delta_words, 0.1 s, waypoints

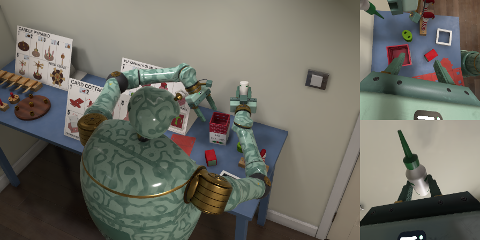R 219 1090 1325, 14 -7 99, -99 1 14, 37. L 58 1156 1253, 45 83 -32, -61 3 -79, 75. Base. Camera 1375, -4 69 72, 100 6 0

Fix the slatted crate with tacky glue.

R left 1 tipaway 0 close 6 L left 8 down 2 near 22 cw 6 tipleft 1 B500500500
